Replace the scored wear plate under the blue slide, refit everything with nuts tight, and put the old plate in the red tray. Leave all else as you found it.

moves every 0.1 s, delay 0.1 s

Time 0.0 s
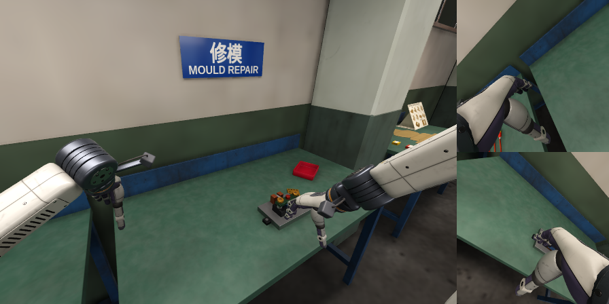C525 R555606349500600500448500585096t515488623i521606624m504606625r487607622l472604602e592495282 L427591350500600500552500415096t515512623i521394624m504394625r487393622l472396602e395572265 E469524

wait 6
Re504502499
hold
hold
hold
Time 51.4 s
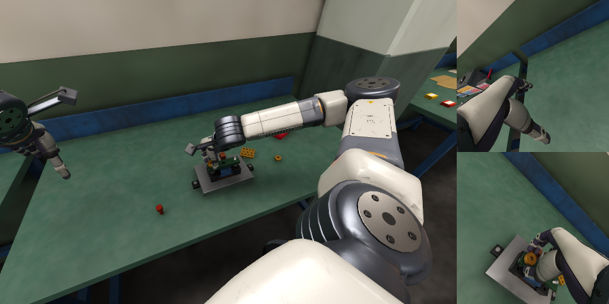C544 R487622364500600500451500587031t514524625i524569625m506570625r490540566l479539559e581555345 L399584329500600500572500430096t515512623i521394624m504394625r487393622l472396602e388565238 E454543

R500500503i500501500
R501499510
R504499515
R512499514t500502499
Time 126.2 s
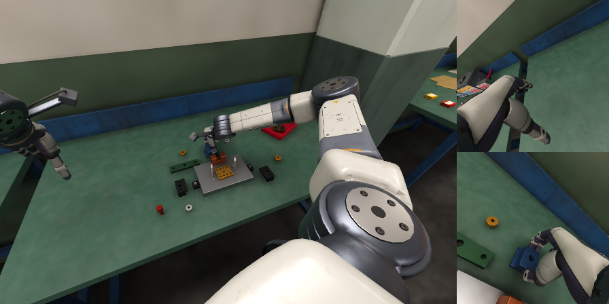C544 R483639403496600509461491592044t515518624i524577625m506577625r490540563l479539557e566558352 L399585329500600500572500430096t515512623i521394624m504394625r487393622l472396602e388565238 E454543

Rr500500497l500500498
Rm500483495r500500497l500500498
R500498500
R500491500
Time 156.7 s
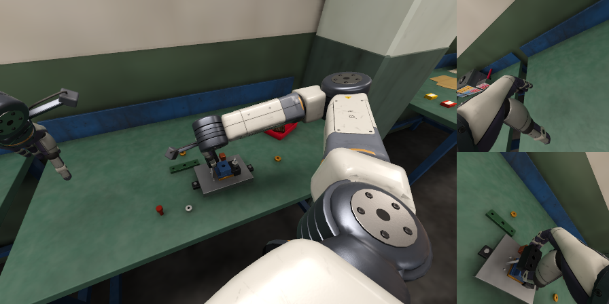C544 R487616363517598512462495592050t516515624i523580625m506580625r490542556l478541551e569555351 L399585329500600500572500430096t515512623i521394624m504394625r487393622l472396602e388565238 E454543

hold
hold
hold
R499499499
R499500499
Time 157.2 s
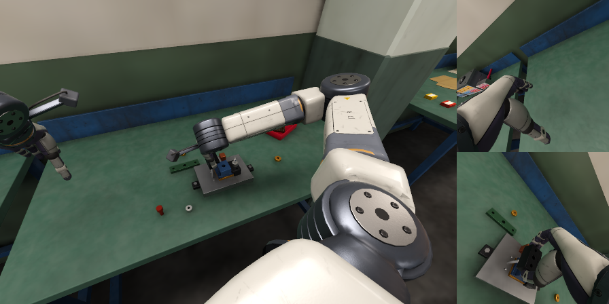C544 R487617364517598512462495592050t516515624i523580625m506580625r490542556l478541551e569555351 L399585329500600500572500430096t515512623i521394624m504394625r487393622l472396602e388565238 E454543

R500501498
R501502498
R501504499
R500504500
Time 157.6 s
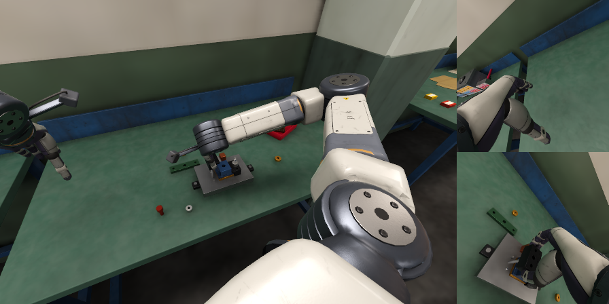C544 R487618363517598512462495592050t516515624i523580625m506580625r490542556l478541551e568555351 L399585329500600500572500430096t515512623i521394624m504394625r487393622l472396602e388565238 E454543

R500504500
hold
hold
hold
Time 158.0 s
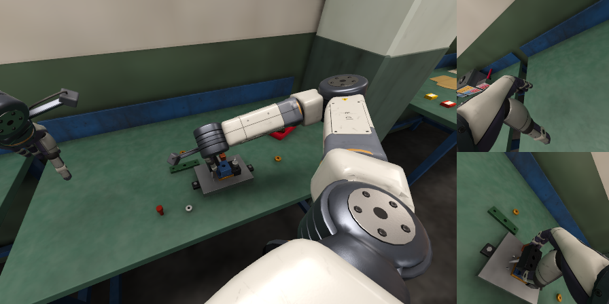C544 R487620363517598512462495592050t516515624i523580625m506580625r490542556l478541551e568556351 L399585329500600500572500430096t515512623i521394624m504394625r487393622l472396602e388565238 E454543

hold
hold
R499507500
R499516500e494503503
R500522499e493503503
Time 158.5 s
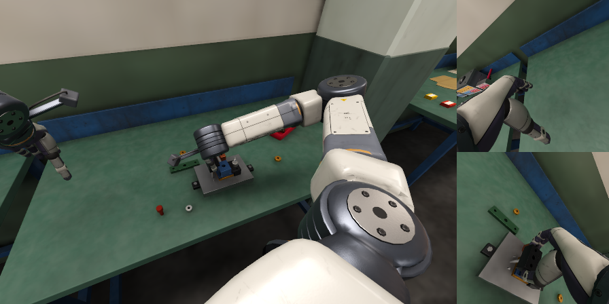C544 R487622363517598512462495592050t515515624i523580625m506580625r490542556l478541551e568556351 L399585329500600500572500430096t515512623i521394624m504394625r487393622l472396602e388565238 E454543

R500524499500500500500
R500522500
R500518500
R500513499
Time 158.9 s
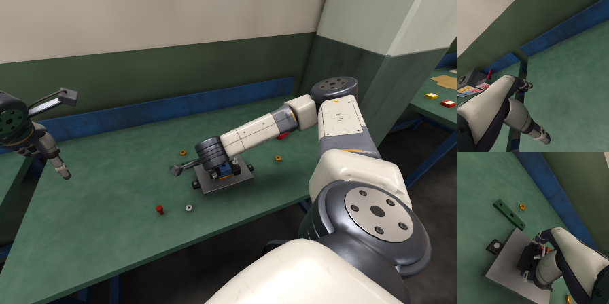C544 R487631363517598513462495592050t515515624i523580625m506580625r490542556l478541551e566558352 L399585329500600500572500430096t515512623i521394624m504394625r487393622l472396602e388565238 E454543

R500510499
R499506500
R499505500
R500502499
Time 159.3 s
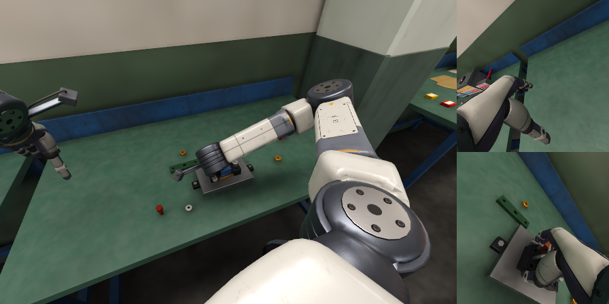C544 R487636363517598513462495592050t515515624i523580625m506580625r490542556l478541551e564560353 L399585329500600500572500430096t515512623i521394624m504394625r487393622l472396602e388565238 E454543

R500500499
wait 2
R500501500t501516497i500491499m499492498
Rt501500500i500500501m500499500
Rt500498500i500502500m500502500
Rt500496500i500504500m501504500
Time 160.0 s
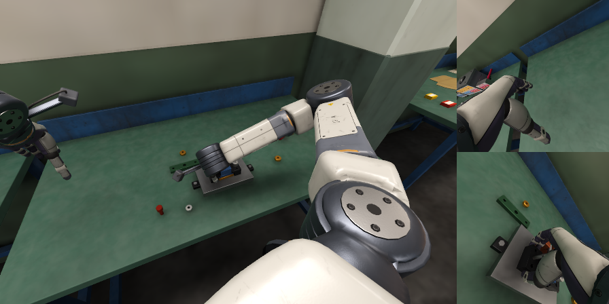C544 R487636363517598513462495592053t515513624i523581626m506581625r490542556l478541551e564560353 L399585329500600500572500430096t515512623i521394624m504394625r487393622l472396602e388565238 E454543

Rt500493500i500506500m500507500r500499502l500499501
Ri500506500m500506500r501497503l501497503
Rt500497500i500501500m500501500r500499506l500498505
Rt500501500m500498500l500499503
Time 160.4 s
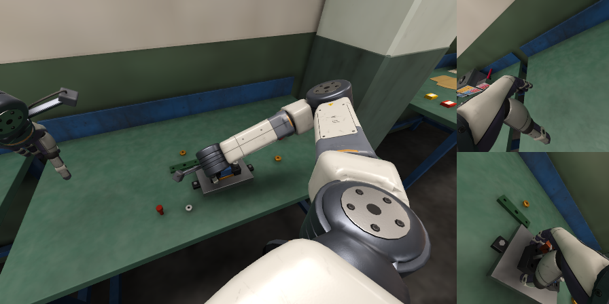C544 R487636363517598513462495592066t515507624i523587626m506588625r490540558l479539553e564560353 L399585329500600500572500430096t515512623i521394624m504394625r487393622l472396602e388565238 E454543

R500495500r500500504l500500502
R500488500r500500502l500501503
R500478500r500500502
R500468500r500500502
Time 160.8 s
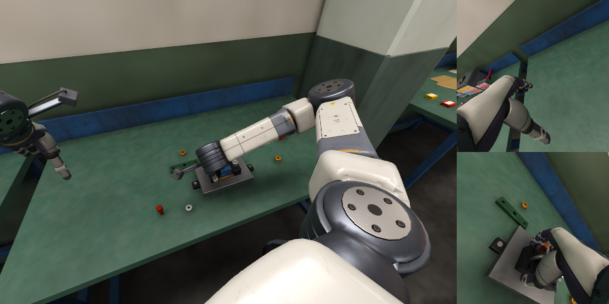C544 R487634363517598513462495592062t515508624i523585625m506585625r490540563l478539556e565559352 L399585329500600500572500430096t515512623i521394624m504394625r487393622l472396602e388565238 E454543

R500461500t500513500i500488500m500488500r500500503l501499502e507486497 Le500500500
R500459499r500500502
R497465494499500501500t500512500i500488500m500488500
R492475486498500503500t501502500i500499500m500499500
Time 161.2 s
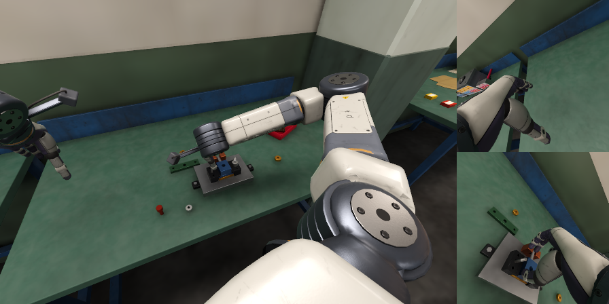C544 R487617363517598513462495592041t515519624i523575625m506575625r490540566l479539559e568555351 L399585329500600500572500430096t515512623i521394624m504394625r487393622l472396602e388565238 E454543

R486488476498500504500t501506499i500497499m500497499r500500498l500500499
R480502466498500504500t500498500i500499500m500499500r500501500l501500500
R477514461497500505500t500503500i500496500m500496500r500500499l500500499e464502510
R477522460497500505500t500500501i500499501m500499501r500500501l500500501e461507510
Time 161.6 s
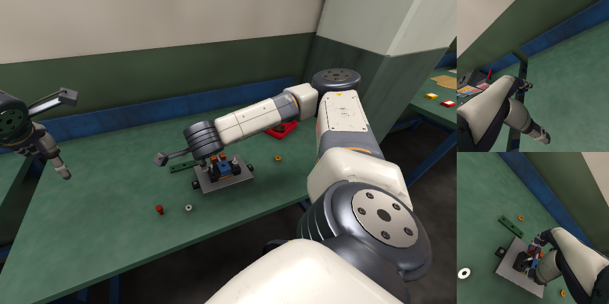C544 R480614352511599510462495592035t515522624i523572625m506572625r490540565l479539559e563553353 L399585329500600500572500430096t515512623i521394624m504394625r487393622l472396602e388565238 E454543

R479528463497500505500t500505500i500498500m500499500l500501500e462512509
R481533466497500506500t499500500i501500500l500500501e465517506
R485535473497500506500t500499500
R489535480497500505500t500498500i500501500
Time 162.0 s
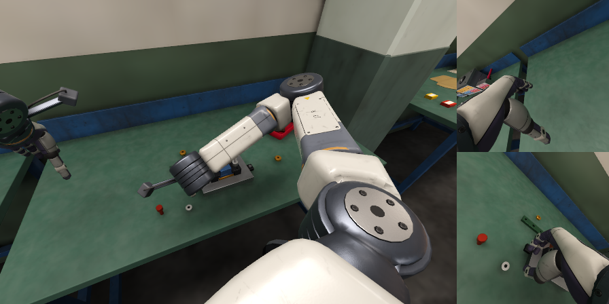C544 R471626337503600506463496593031t515524624i524570625m506570625r490540566l479539560e547557357 L399584329500600500572500430096t515512623i521394624m504394625r487393622l472396602e388565238 E454543

R494530488498500503500
R498523495499500502500
R500513499
R500505500
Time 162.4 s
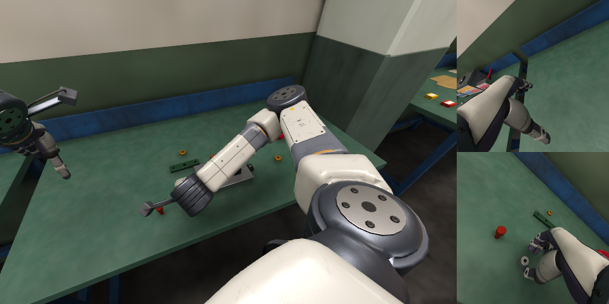C544 R469637332499600504463496593033t515523624i524571626m506570625r490540566l478539560e541565357 L399584329500600500572500430096t515512623i521394624m504394625r487393622l472396602e388565238 E454543

R500501500
hold
hold
R500509501500499500500
R500516501t500505500i500495500m500496500
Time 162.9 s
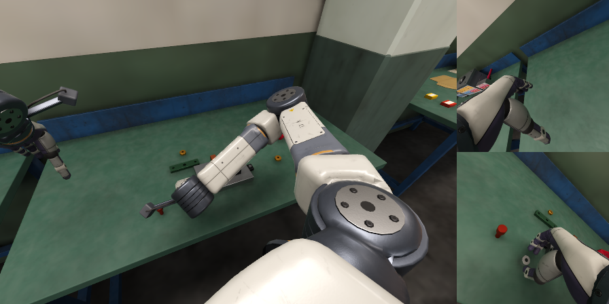C544 R469638332499600503463496593033t515523624i524571626m506570625r490540566l478539560e541566357 L399584329500600500572500430096t515512623i521394624m504394625r487393622l472396602e388565238 E454543

R500516500t500504500i500497500m500499500l501500499e498505500
R500510500t500504500i500496500m500497500e498502500
Rt500504499i500497499
Rt500501500i500499500m500498500
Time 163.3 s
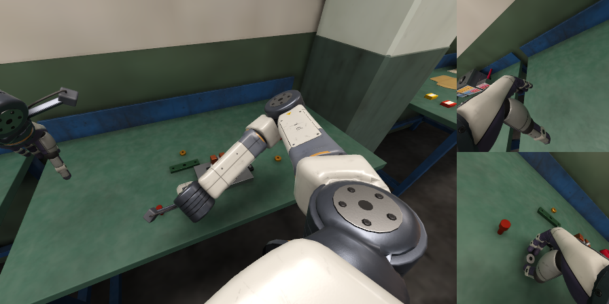C544 R469644332499600503462496592027t515527624i524568626m506568625r490540566l479539559e541569356 L399585329500600500572500430096t515512623i521394624m504394625r487393622l472396602e388565238 E454543

Rt500504499i500498499r500500499
Rt500507498i500496499m500497499r500500497l500501498
Rt501512497i499493498m500495498l500500497
Rt501511497m500495498r500500497
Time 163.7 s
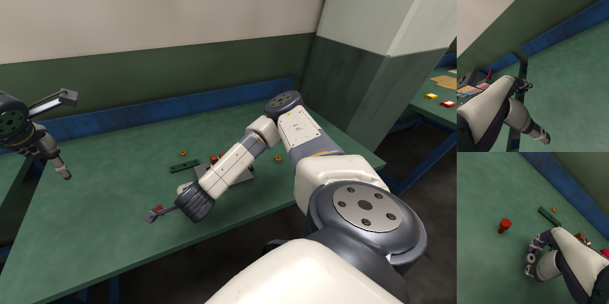C544 R469644332499600503462497592020t515530623i524565625m506566625r490540565l479539559e541569356 L399585329500600500572500430096t515512623i521394624m504394625r487393622l472396602e388565238 E454543

Ri499494499m500496499r500500497l501500498
Rt501506499i499495499m500497500r500500497l501501498
Rt501504499i499496499m500499500r500500497l501501498
Rr500500497l500500498
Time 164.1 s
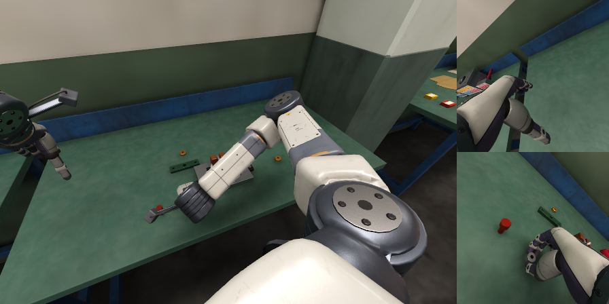C544 R469644332499600503462496592016t515533623i523564625m506564624r490540561l479539555e541569356 L399585329500600500572500430096t515512623i521394624m504394625r487393622l472396602e388565238 E454543

Rt501506499i500495499m500498499l500500498
Rr500501497l500500498
R500496500
R500489500
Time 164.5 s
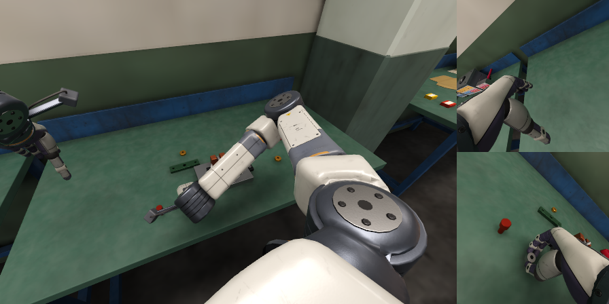C544 R469644332499600503462496592016t515533623i524563625m506564624r490540558l479540553e541569356 L399585329500600500572500430096t515512623i521394624m504394625r487393622l472396602e388565238 E454543

R502477504t500507498i499495499m500497499r499501499l500501499
R507465511
R512458520e534474499
R516457527t501507498m500497500r500502499l500501499e543472496
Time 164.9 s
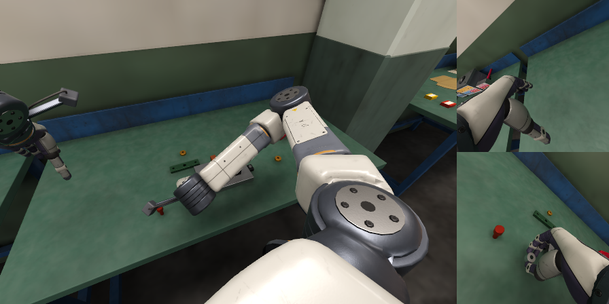C544 R470635334499600503462496592016t515533624i524563625m506563624r490541557l479541552e545565356 L399585329500600500572500430096t515512623i521394624m504394625r487393622l472396602e388565238 E454543

R519460533
R522464537t502510497i499494498m500496499
R523470540t502508498m500497499
R523478542t501507498
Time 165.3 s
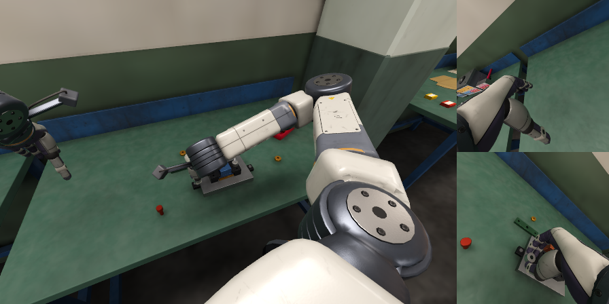C544 R478619347499600503462497592015t515533624i524563625m506563625r490543556l478542551e564556353 L399585329500600500572500430096t515512623i521394624m504394625r487393622l472396602e388565238 E454543

R521490537i499495499
R516505527t501508498
R509515516t501510497i499494498m500496498
R504517507500501500500t501508498i499495499m500497499
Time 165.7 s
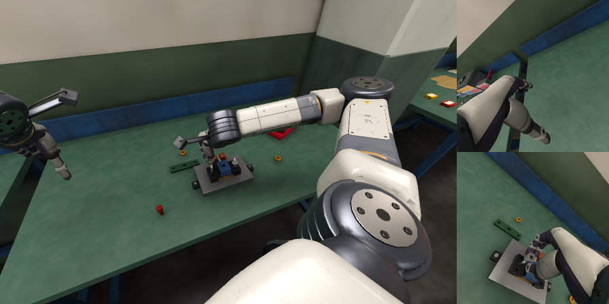C544 R486614362499600503462497592016t515533624i524563625m506563625r490543556l478542551e579555346 L399585329500600500572500430096t515512623i521394624m504394625r487393622l472396602e388565238 E454543

R501512502
R500506500
hold
hold
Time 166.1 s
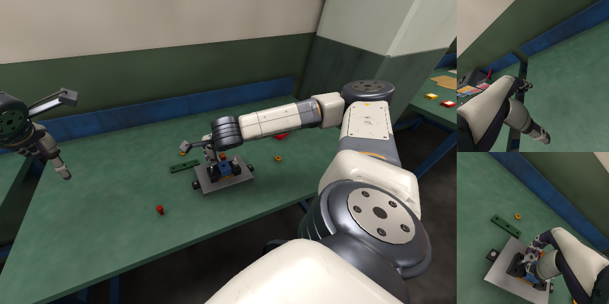C544 R487619364499600503463497593016t515533624i524563626m507563625r490543556l478542551e579557346 L399585329500600500572500430096t515512623i521394624m504394625r487393622l472396602e388565238 E454543

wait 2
R500501499
R500502498
R500504498500499500500
R500505499
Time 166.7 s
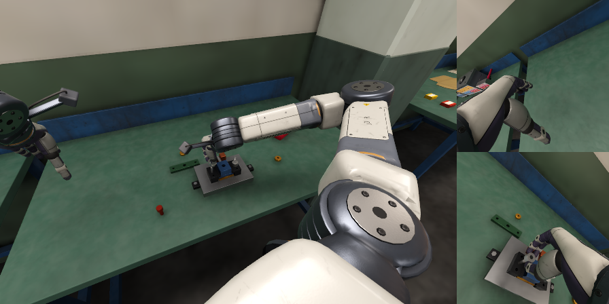C544 R487620363499600503463497593016t515533624i524563626m507563625r490543556l478542551e579557346 L399585329500600500572500430096t515512623i521394624m504394625r487393622l472396602e388565238 E454543

R500506500
R500506500
R500506500
R500506500
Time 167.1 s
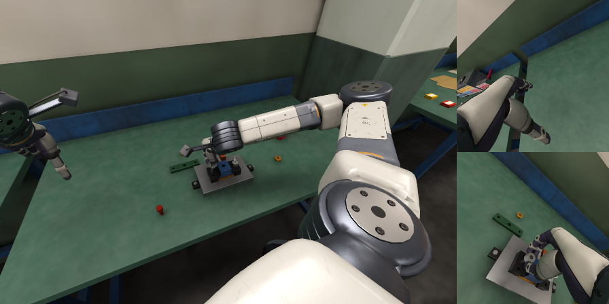C544 R487622363499600503462497592016t515533624i524563626m507563625r490543556l478542551e579557346 L399585329500600500572500430096t515512623i521394624m504394625r487393622l472396602e388565238 E454543

R500506500
R500506500
R500505500
R500505500
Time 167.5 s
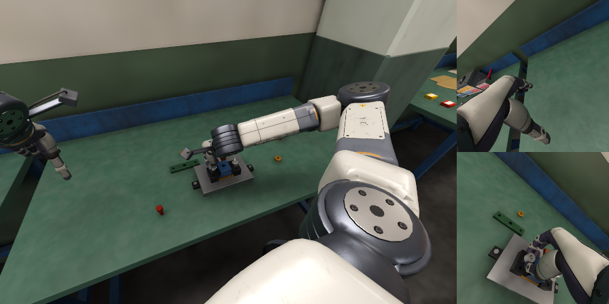C544 R487625363499600503462497592016t515533624i524563626m507563625r490543556l478542551e578558346 L399585329500600500572500430096t515512623i521394624m504394625r487393622l472396602e388565238 E454543

R500506500
R500506500
R500505500
R500505500
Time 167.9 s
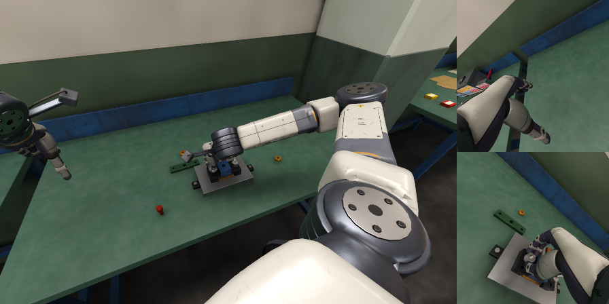C544 R487627363499600503462497592016t515533624i524563626m507563625r490543556l478542551e578558347 L399585329500600500572500430096t515512623i521394624m504394625r487393622l472396602e388565238 E454543

R500506500
R500506500
R500506500
R500504500
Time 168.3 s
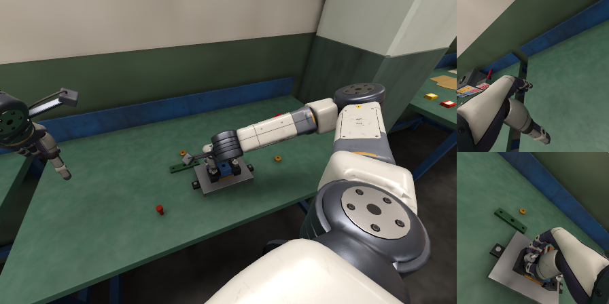C544 R487630363499600503462497592016t515533624i524563626m507563625r490543556l478542551e578559347 L399585329500600500572500430096t515512623i521394624m504394625r487393622l472396602e388565238 E454543

R500502500e498496502
R500501500e499496501
Rt502508498i499494498
hold
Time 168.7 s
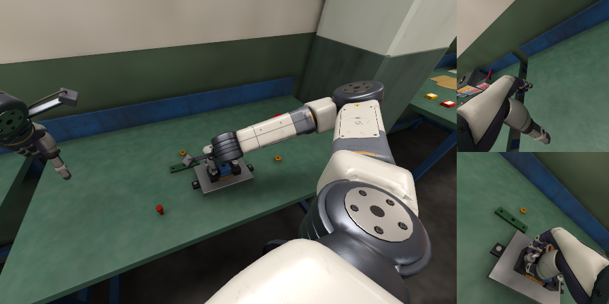C544 R487630363499600503462496592015t515533624i524563626m506563625r490543556l478542551e577558347 L399585329500600500572500430096t515512623i521394624m504394625r487393622l472396602e388565238 E454543

Rt501505499i499496499m500498500
Rt500502500i500499500m500499500
Rt500499500i500501500m500501500
Rt500497500i500503500m500504500
Rt500495500i500505500m500506500
Rt500494500i500506500m500506500r500498504l500498504
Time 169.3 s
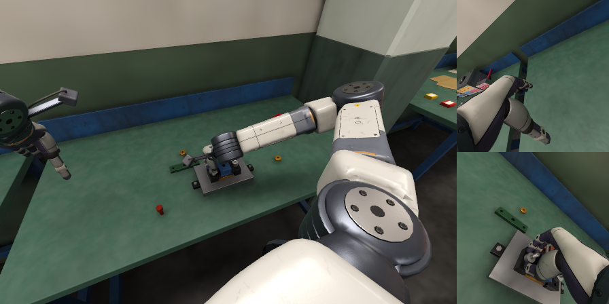C544 R487630363499600503462497592020t515531624i524565626m507565625r490543556l478542551e577558347 L399585329500600500572500430096t515512623i521394624m504394625r487393622l472396602e388565238 E454543

Rt500493500i500504500m500503500r500499504l500499503
Rt500493501r500498507l501498506
R500499500t500494501
R500492500r500500504l500500503
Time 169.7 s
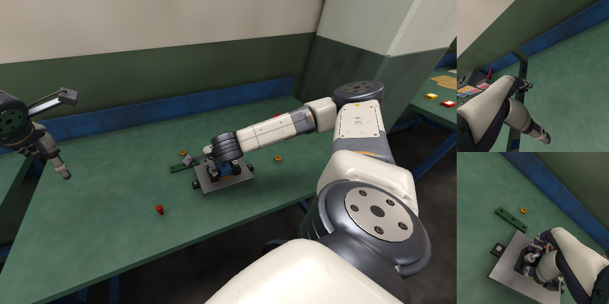C544 R487630363499600503462497592030t515525624i524570626m507569625r490541560l478540554e577558347 L399585329500600500572500430096t515512623i521394624m504394625r487393622l472396602e388565238 E454543

R500483500t500494500i500505500m500505500r500500502l500500502
R500471500t500497500r500500502l500500502
R499463500i500504500
R493465504r500500502
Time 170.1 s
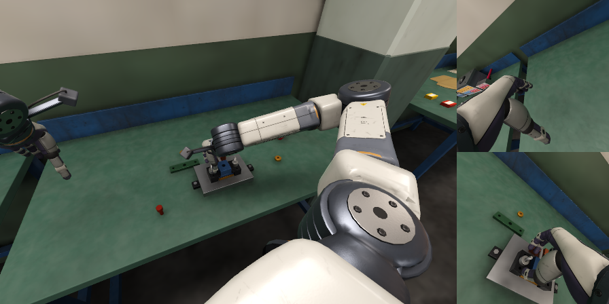C544 R487622363499600503462496592040t515519625i524574626m507574625r490541565l478539559e579557346 L399585329500600500572500430096t515512623i521394624m504394625r487393622l472396602e388565238 E454543

R486474509
R473489516
R464502522499500500500
R459515525e457497517
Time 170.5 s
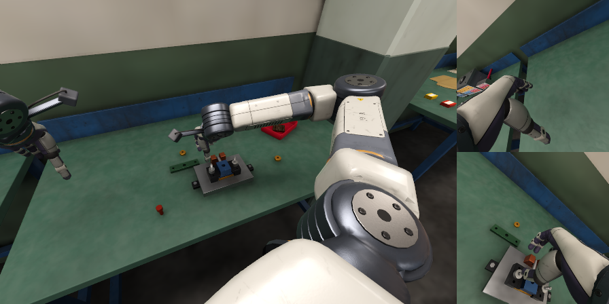C544 R479613368499600503462497592041t515519625i524574626m507574625r490541566l478539559e574554349 L399585329500600500572500430096t515512623i521394624m504394625r487393622l472396602e388565238 E454543

R460523525e456501515
R463530523e457505512
R467535520500500500500
R474538516
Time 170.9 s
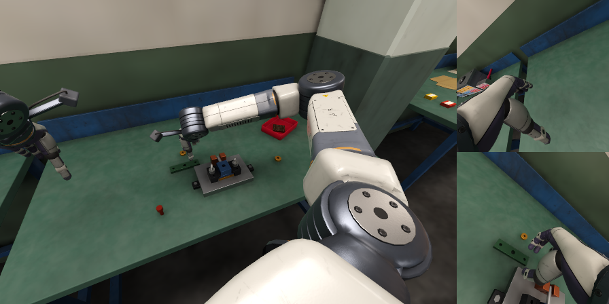C544 R463623378499600502462498592041t515519625i524574626m507574625r490541566l478539559e557555355 L399585329500600500572500430096t515512623i521394624m504394625r487393622l472396602e388565238 E454543

R482537511
R491529505
R497519502
R500509500
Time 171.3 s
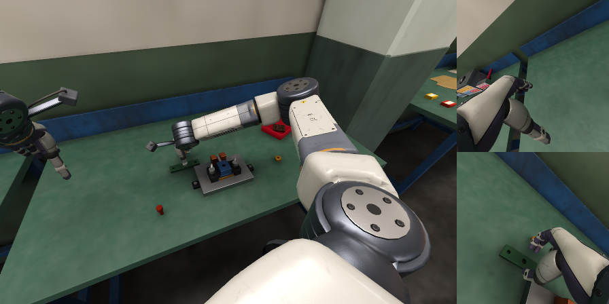C544 R457636381499600502462498592041t515519625i524574626m507574625r490541566l478539559e546560356 L399585329500600500572500430096t515512623i521394624m504394625r487393622l472396602e388565238 E454543

hold
hold
hold
R501510501
R501518501499500500500t500505500i500496500m500496500e496505500
